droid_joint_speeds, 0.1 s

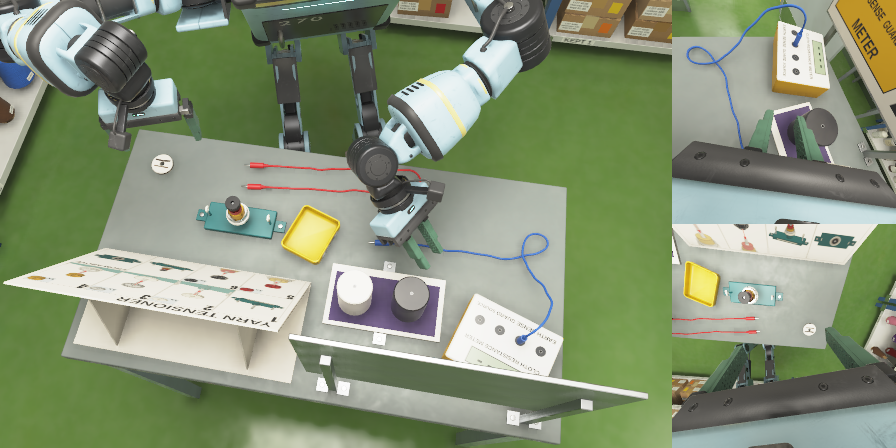R joints 152 59 -90 106 -65 111 -128, 436 -318 252, 0 0 -100, 0 -100 0, 110. L joints 140 9 -113 81 -112 86 -62, 667 104 118, 59 40 -70, 67 -73 13, 30. Torso joints 353. Camera 978 -78 1080, -38 3 -92, 15 99 -3

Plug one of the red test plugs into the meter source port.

[-0.02, 0.07, 0.01, 0.01, -0.04, 0.01, -0.06, 0.00, -0.05, -0.14, 0.40, 0.11, 0.51, 0.25, 0.48, 0.73, 0.000]
